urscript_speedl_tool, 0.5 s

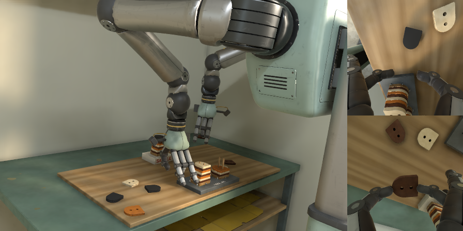R 164 328 1346, 0 100 0, -26 0 -97, 45, tips 0 -33 129, 23 87 140, 0 30 131, -23 87 140. L 33 377 1006, 2 100 0, -53 1 85, 42, tips 0 32 129, 23 -98 133, 0 -28 130, -23 -99 132. Base. Camera 444, 2 18 98, 100 -10 0

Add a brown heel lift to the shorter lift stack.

speedl(in_tool([0.113, 0.252, -0.019, -0.01, 0.00, -1.29]), a=5) # right
rq_move(194) # right
set_thumb([0.000, 0.006, -0.002]) # right
set_index([0.000, -0.010, 0.005]) # right
set_middle([0.000, -0.008, -0.004]) # right
set_ring([0.000, -0.012, 0.006]) # right
speedl(in_tool([0.115, 0.013, 0.066, -0.02, 0.01, 0.24]), a=5) # left
rq_move(172) # left
set_thumb([0.000, 0.000, 0.000]) # left
set_index([0.000, 0.000, 0.000]) # left
set_middle([0.000, 0.000, 0.000]) # left
set_ring([0.000, -0.002, -0.003]) # left
set_base([0.000, 0.000, 0.000])
